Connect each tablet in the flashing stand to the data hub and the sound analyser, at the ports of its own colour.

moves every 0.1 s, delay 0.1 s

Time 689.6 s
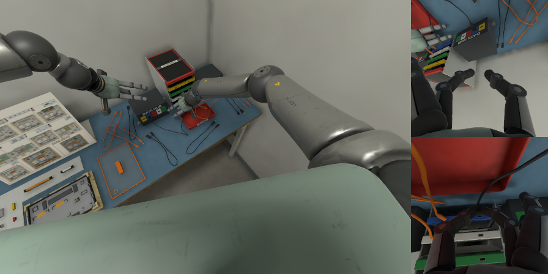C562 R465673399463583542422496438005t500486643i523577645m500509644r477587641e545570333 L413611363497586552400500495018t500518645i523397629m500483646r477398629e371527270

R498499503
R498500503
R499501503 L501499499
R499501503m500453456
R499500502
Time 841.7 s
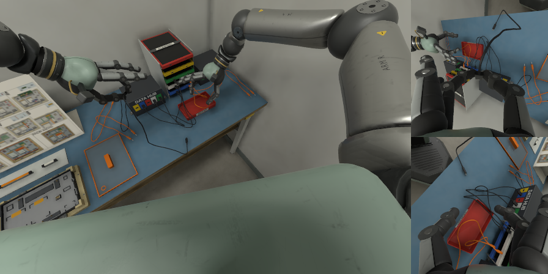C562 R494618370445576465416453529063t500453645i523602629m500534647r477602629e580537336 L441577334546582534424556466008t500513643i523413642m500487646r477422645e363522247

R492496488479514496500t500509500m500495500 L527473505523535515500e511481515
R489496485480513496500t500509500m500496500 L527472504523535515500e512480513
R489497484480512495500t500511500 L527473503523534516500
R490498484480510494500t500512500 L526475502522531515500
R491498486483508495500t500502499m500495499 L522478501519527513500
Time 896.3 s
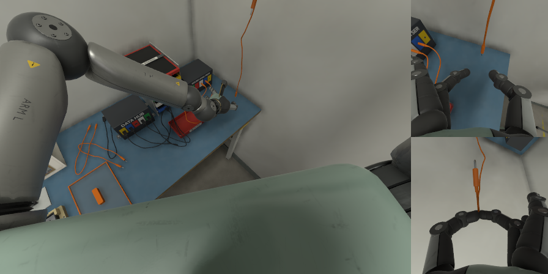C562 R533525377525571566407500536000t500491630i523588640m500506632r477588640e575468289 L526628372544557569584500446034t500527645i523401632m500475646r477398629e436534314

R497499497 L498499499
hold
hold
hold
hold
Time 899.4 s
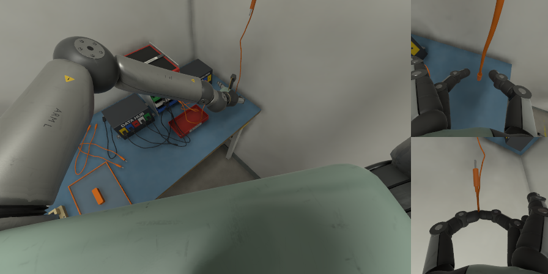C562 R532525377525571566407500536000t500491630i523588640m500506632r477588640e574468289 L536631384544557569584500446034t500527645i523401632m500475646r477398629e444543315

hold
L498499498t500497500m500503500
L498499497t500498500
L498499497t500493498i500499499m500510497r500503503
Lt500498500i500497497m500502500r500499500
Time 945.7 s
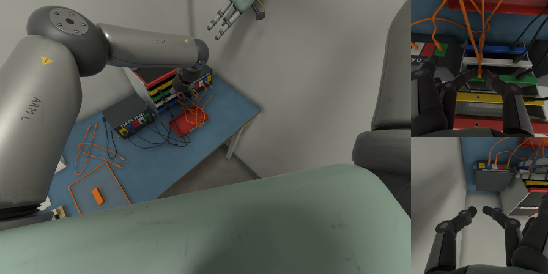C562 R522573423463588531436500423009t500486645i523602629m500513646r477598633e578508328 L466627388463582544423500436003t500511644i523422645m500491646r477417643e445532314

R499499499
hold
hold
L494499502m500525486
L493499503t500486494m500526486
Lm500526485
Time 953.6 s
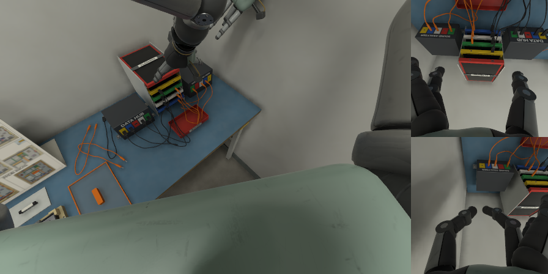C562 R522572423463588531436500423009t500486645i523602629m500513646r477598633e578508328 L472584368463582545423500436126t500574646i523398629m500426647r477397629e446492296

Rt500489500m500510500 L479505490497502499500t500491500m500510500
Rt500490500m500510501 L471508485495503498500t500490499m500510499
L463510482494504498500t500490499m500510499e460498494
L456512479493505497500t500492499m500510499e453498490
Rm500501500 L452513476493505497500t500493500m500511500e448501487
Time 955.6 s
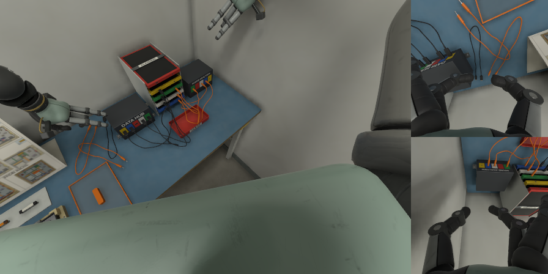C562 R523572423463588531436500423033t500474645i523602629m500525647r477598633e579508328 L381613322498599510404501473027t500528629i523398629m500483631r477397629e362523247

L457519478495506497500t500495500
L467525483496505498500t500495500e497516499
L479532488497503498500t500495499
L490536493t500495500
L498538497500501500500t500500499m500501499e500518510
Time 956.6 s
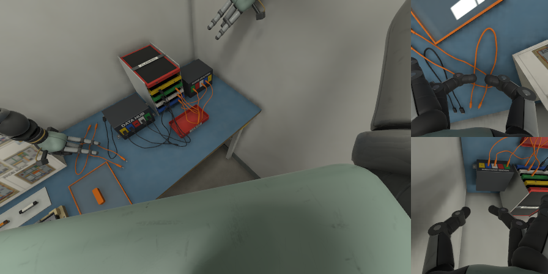C562 R523572423463588531436500423033t500474645i523602629m500525647r477598633e579508328 L360648311506600500402506483012t500518629i523397629m500488630r477399630e359542244

L502511499i500498498
L502503500i500496496
hold
Li500496496
Li500496496
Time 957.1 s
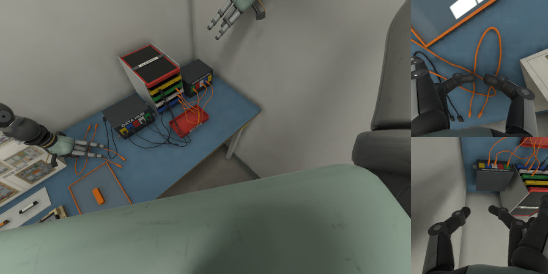C562 R523572423463588531436500423033t500474645i523602629m500525647r477598633e579508328 L361654312505600501402506483012t500516629i523402633m500486631r477398629e359544246

Li500496496
hold
R503500499 L502499499
hold
L502498499i500496496
hold
R502499498
L501499499
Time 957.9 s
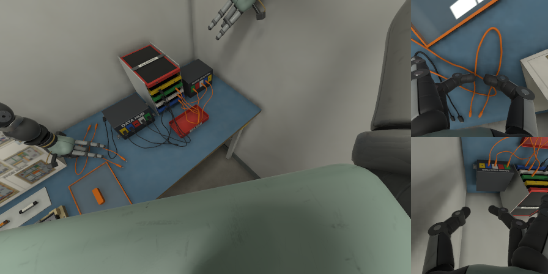C562 R523572423463588531436500423033t500474645i523602629m500525647r477598633e579508328 L361654312505600501402506483012t500516629i523403634m500486631r477398629e359544246

L502501499
L503502499500501500500i500496496
L504503499
L504503499
L504503499500501500500
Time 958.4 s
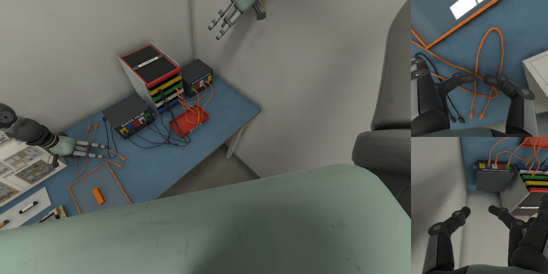C562 R523572423463588531436500423033t500474645i523602629m500525647r477598633e579508328 L362655312506600501402506483012t500516629i523403634m500486631r477398629e359545247

L504502499i500496497
L504502499
L503502499501501500500
L503503499i500496496
L503503498500501500500
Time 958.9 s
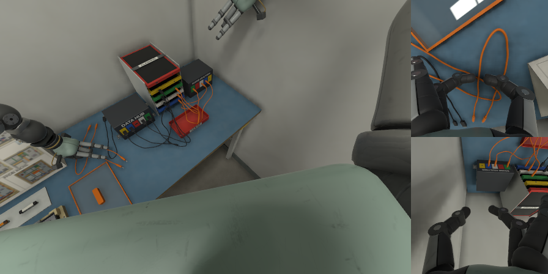C562 R523572423463588531436500423033t500474645i523602629m500525647r477598633e579508328 L363657312506600501401506485012t500516629i523401632m500486631r477398629e359545247

L503503499i500496497
L502503500
L501503500
L501503499
L501503498
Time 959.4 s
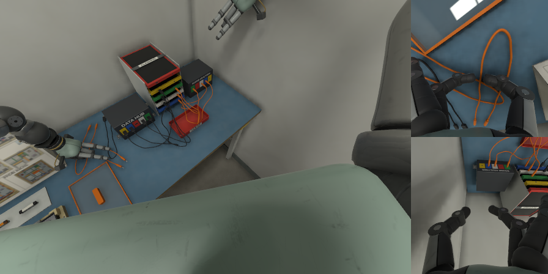C562 R523572423463588531436500423033t500474645i523602629m500525647r477598633e579508328 L364659312506600501401506486012t500516629i523398629m500486631r477398629e360546248

L501503499
L501503499
L501504499e501505504
L501499499e501500503
Lt500501502
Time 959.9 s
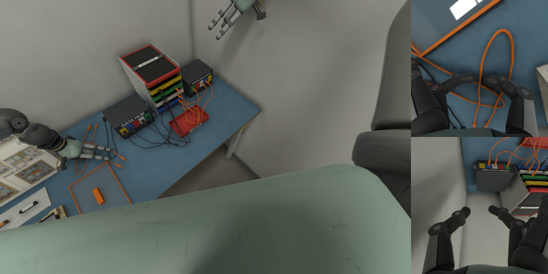C562 R523572423463588531436500423033t500474645i523602629m500525647r477598633e579508328 L364661312506600501401506486012t500515628i523397629m500486630r477398629e360547249

hold
hold
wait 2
Lt500499501m500502500
Lt500495500m500505500
hold
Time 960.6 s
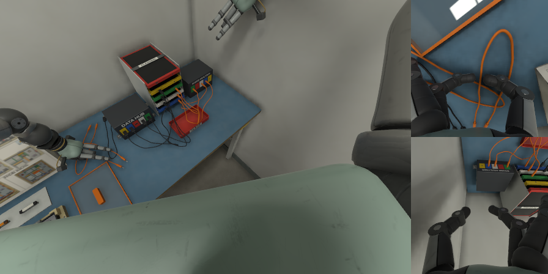C562 R523573423463588531436500423033t500474645i523602629m500525647r477598633e579508328 L364661311506600501401506486011t500515629i523397629m500487631r477398629e360547249

Lm500505500
Lt500497500m500505500
Lt500497501m500505500
Lt500497501m500505500
Lt500496500m500505499
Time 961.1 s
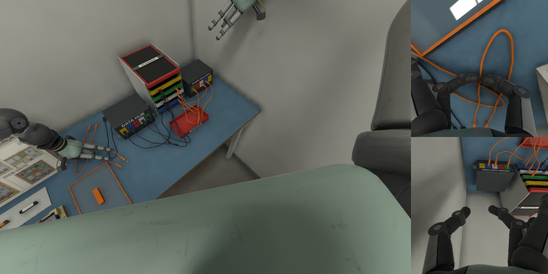C562 R523573423463588531436500423033t500474645i523602629m500525647r477598633e579508328 L364661311506600501401506486000t500510629i523397629m500493631r477398629e360547249

Lt500496500m500506499
Lt500500499m500502498
Lt500498498i500502502m500506496r500501502
Lt500495496i500506505m500509494r500504504
Lt500494497m500511494r500506505
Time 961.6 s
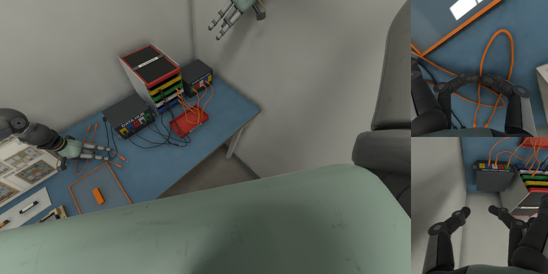C562 R523573423463588531436500423033t500474645i523602629m500525647r477598633e579508328 L364661311506600501401506486000t500510629i523398629m500494631r477397629e360547249

Lt500494497i500506505r500508506
Li500506505m500510494r500509507
Li500506505r500507505
Li500507505
Li500507505r500506504
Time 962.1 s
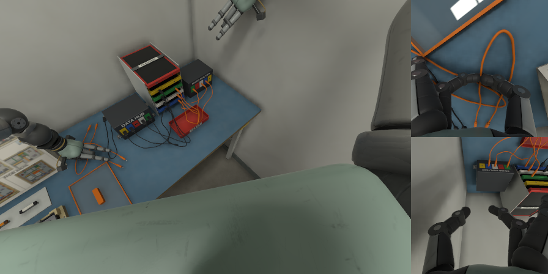C562 R523573423463588531436500423033t500474645i523602629m500525647r477598633e579508328 L364661312507600501401507486000t500510629i523405636m500494632r477406636e359547249

Li500505504
Li500506504
Li500504503r500504503
hold
L497500499
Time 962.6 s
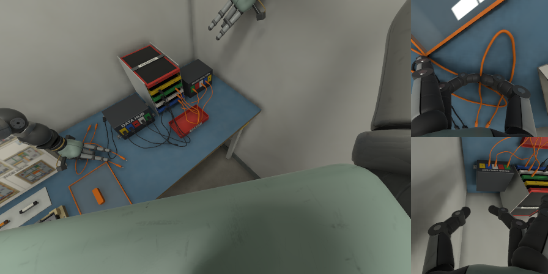C562 R523573423463588531436500423033t500474645i523602629m500525647r477598633e579509328 L365661312508600501401508486000t500510629i523409638m500494632r477408638e359547249

L498495499
L498489499
L500484498
L501478499t500495497m500509495
L502467500
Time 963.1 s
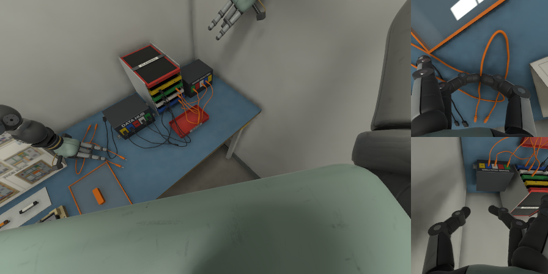C562 R523573423463588531436500423033t500474645i523602629m500525647r477598633e579508328 L364656311506600501401506486000t500510629i523411640m500494632r477412641e360546247

L503458500
L505453500500502500500t500494497m500509494
L509452501501504500500m500510494
L515447504502506499500
L520445505503509499500e501485498
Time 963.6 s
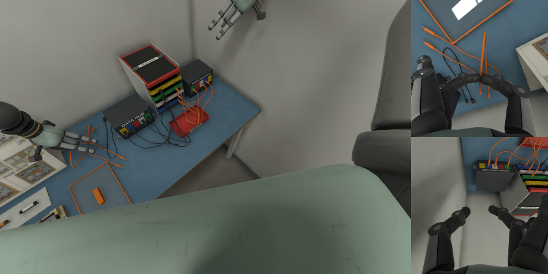C562 R523573423463588531436500423033t500474645i523602629m500525647r477598633e579508328 L367632312506600503401506490000t500510629i523411640m500494632r477412641e358541240

L523445506503511499500e502480501
L525445507504511499500e503477502
L525446506504511499500e505471503
L525445506504511499500e507466504
L525445507504511499500e509464504
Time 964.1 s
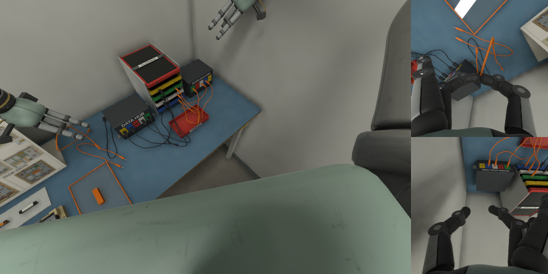C562 R523572423463588531436500423033t500474645i523602629m500525647r477598633e579508328 L379602316509599509401508511000t500510629i523411640m500494632r477412641e359529238

L525445507504512499500e511463504
L524446506504511499500e513463503
L525445506505511499500e514465503
L524445506505511499500e515467503
L524445506505511500500e518466505
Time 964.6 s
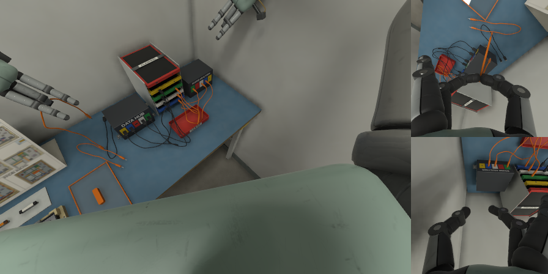C562 R523572423463588531436500423033t500474645i523602629m500525647r477598633e579508328 L392572320512598515406507532000t500510629i523411640m500494632r477412641e365511238

L524446506505511500500e520466504
L526446507505511500500e521467505
L530448508505511500500e523469507
L534452508504510501500
L539460510504508500500
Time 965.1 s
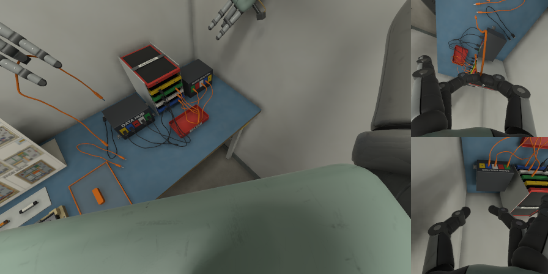C562 R523572423463588531436500423033t500474645i523602629m500525647r477598633e579508328 L406543325515597521414503551000t500510629i523411640m500494632r477412641e375493239

L544468512504506500500
L548477513502505500500
L550485513501503500500e524483521
L552493514e523486522
L553497513e523490524
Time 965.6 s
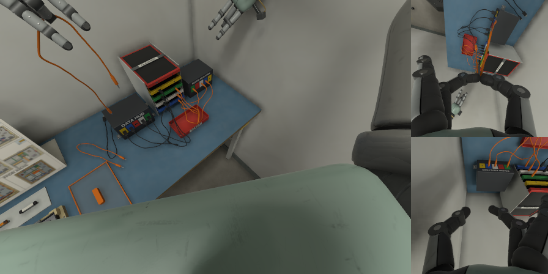C562 R523573423463588531436500423033t500474645i523602629m500525647r477598633e579508328 L431530333516596524419499559000t500510629i523411640m500494632r477412641e388481248

L552499513e524493526
L552500514501501499500e527493527
L552500514
L551499513
L551500513
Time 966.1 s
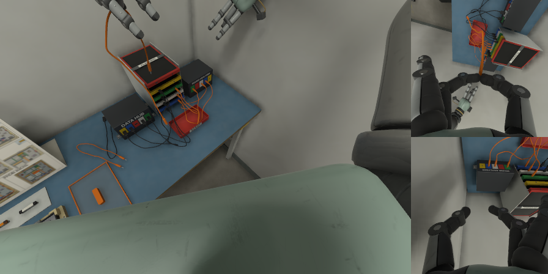C562 R523573423463588531436500423033t500474645i523602629m500525647r477598633e579508328 L459530342516596524419499559000t500510629i523411640m500494632r477412641e402476261

L551500513
L551500513
L551500513e544498520
L550500512e546499517
R500499496499502501500 L550500512e548503517
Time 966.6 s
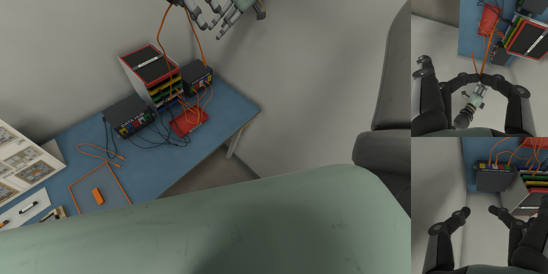C562 R523573423463588531436500423033t500474645i523602629m500525647r477598633e579508328 L488531350516596524419499559000t500510629i523411640m500494632r477412641e423474274

R503501490496508505500 L549504513e547507518
R507505482492515509500 L545510512500500499500e543510517
R512509471487525516500 L535517508
R516512462482534521500 L522523504
R518513456478539524500 L509526501
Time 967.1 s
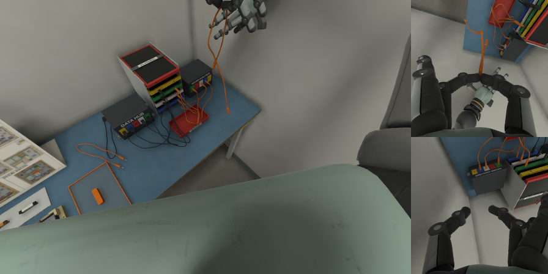C562 R527576414457585529418476448033t500474645i523602629m500525647r477598633e591512325 L511537357517596523419500559000t500510629i523411640m500494632r477412641e446477282

R517513454475540525500e555531474 L500527498
R517513454472539525500 L497526498
R517513454470538525500 L497527498
R519514455469536525500 L499527498
R520515455467535524500 L499527499
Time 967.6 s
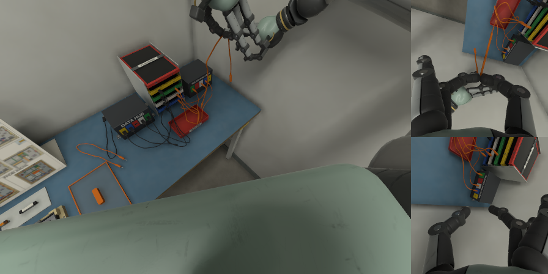C562 R538583390440576527432435534033t500474645i523602629m500525647r477598633e621530310 L512552358517596524420500559000t500510629i523411640m500494632r477412641e442483289

R519514455465534523500 L499527499
R518514456464533523500 L498527498
R518515455462532523500 L498528498
R514516458463529521500 L498526498e500510508
R502523466468524518500 L498522498
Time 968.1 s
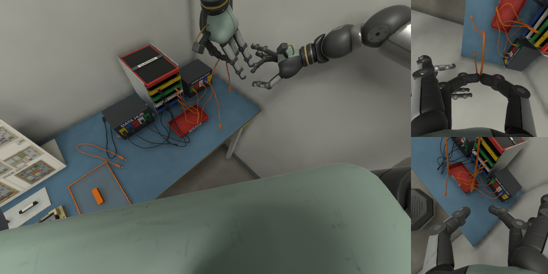C562 R548591366426564522499467594033t500474645i523602629m500525647r477598633e639543286 L512568358517596524420500559000t500510629i523411640m500494632r477412641e438490295

R488530477475517513500 L498516498
R477533492485509507500 L498509500
R472529503495503503500
R476522505
R484515502
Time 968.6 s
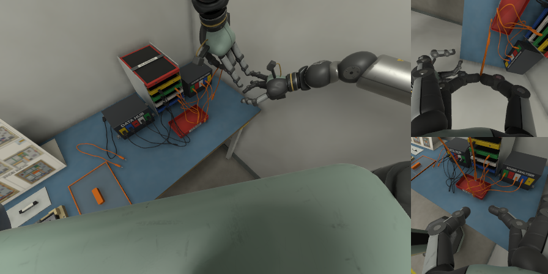C562 R539607359420557519523500597033t500474645i523602629m500525647r477598633e640546282 L512574358517596524420500559000t500510629i523411640m500494632r477412641e438493297

R493506499
R498500498
hold
hold
L499500499
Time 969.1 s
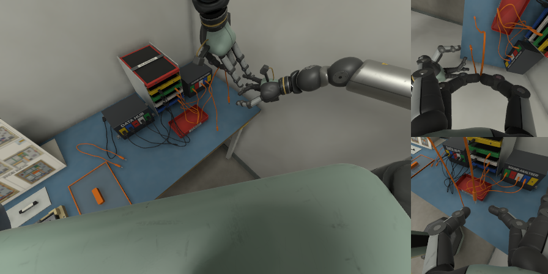C562 R537610360420557519523500597033t500474645i523602629m500525647r477598633e638547286 L512574358517596524420499560000t500510629i523411640m500494632r477412641e438493297

hold
R498499499e500496503 L498500498
R497498499 L497500497
hold
hold
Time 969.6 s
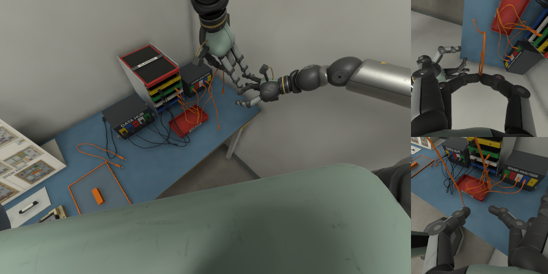C562 R536609360420557519523500597033t500474645i523602629m500525647r477598633e638546287 L511574358517596524420500559000t500510629i523411640m500494632r477412641e437493297

hold
hold
hold
hold
hold
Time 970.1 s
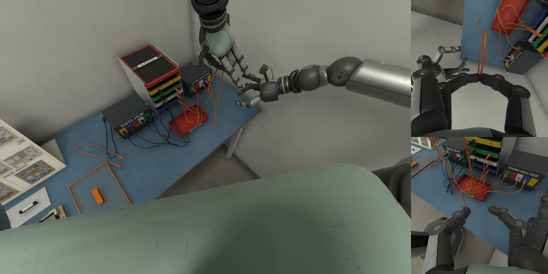C562 R536609360420557519523500597033t500474645i523602629m500525647r477598633e638546287 L511574358517596524420500559000t500510629i523411640m500494632r477412641e437493297

hold
hold
hold
hold
hold
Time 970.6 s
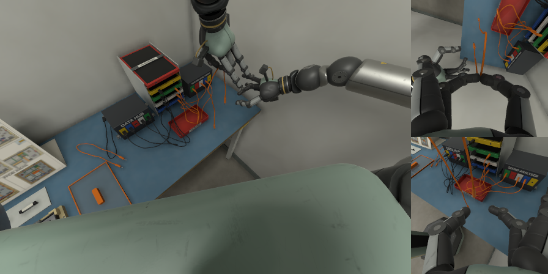C562 R536609360420557519523500597033t500474645i523602629m500525647r477598633e638546287 L511574358517596524420500560000t500510629i523411640m500494632r477412641e437493297

hold
hold
hold
hold
hold
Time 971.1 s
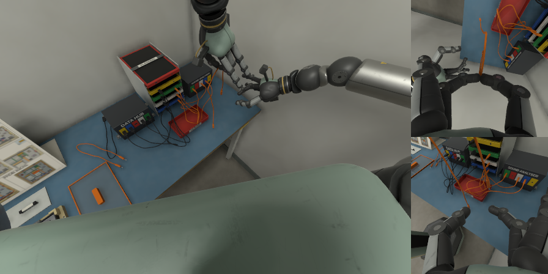C562 R536609360420557519523500597033t500474645i523602629m500525647r477598633e638546287 L511574358517596524420500560000t500510629i523411640m500494632r477412641e437493297

hold
hold
hold
hold
hold
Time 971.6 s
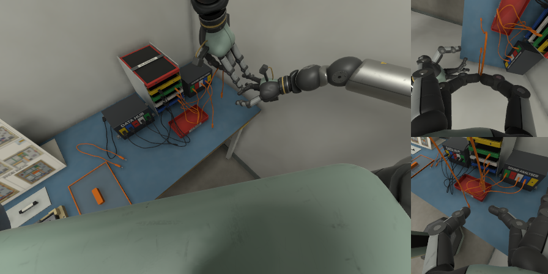C562 R536609360420557519523500597033t500474645i523602629m500525647r477598633e638546287 L511574358517596524420500560000t500510629i523411640m500494632r477412641e437493297

hold
hold
hold
hold
hold
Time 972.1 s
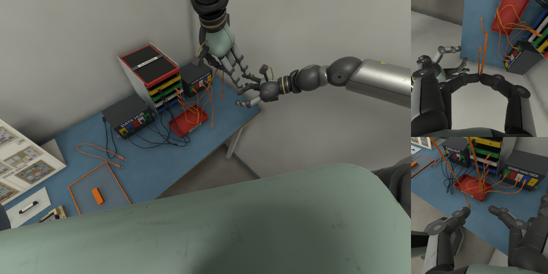C562 R536609360420557519523500597033t500474645i523602629m500525647r477598633e638546287 L511574358517596524420500560000t500510629i523411640m500494632r477412641e437493297

hold
hold
hold
hold
hold
hold
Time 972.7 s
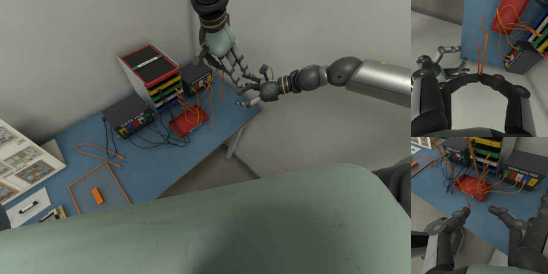C562 R536609360420557519523500597033t500474645i523602629m500525647r477598633e638546287 L511574358517596524420500560000t500510629i523411640m500494632r477412641e437493297

R494500503500497499500
R489502508500494499500
R483504514500491500500
R478505517500488500500
R474505517500487500500
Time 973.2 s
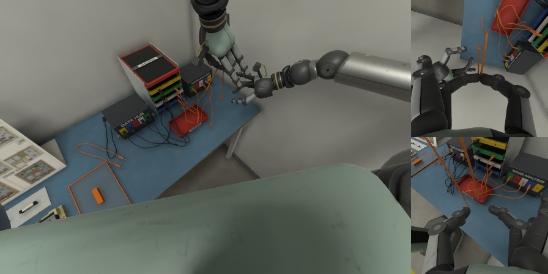C562 R531611365419558510513500599033t500474645i523602629m500525647r477598633e634546295 L511574358517596524420500559000t500510629i523411640m500494632r477412641e437493297

R472505515500488500500
R474503510500492500500
R476501506501495500500
R478500502
R478499500500499500500
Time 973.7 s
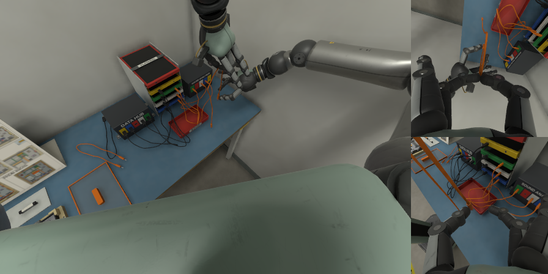C562 R517613371418557496496500600033t500474645i523602629m500525647r477598633e621547312 L512574357517596524420500559000t500510629i523411640m500494632r477412641e437493297

R482499499
R486499499
hold
R498499498
hold
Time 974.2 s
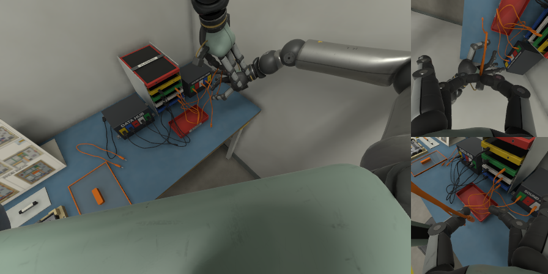C562 R510614371418557496495500600033t500474645i523602629m500525647r477598633e617548316 L512574357517596524420500559000t500510629i523411640m500494632r477412641e438493297

R499499499
hold
hold
hold
hold
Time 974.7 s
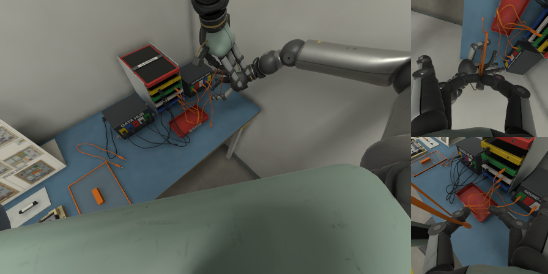C562 R510614371418557496495500600033t500474645i523602629m500525647r477598633e617548316 L512574357517596524420500560000t500510629i523411640m500494632r477412641e437493297

hold
hold
hold
L499499499
hold
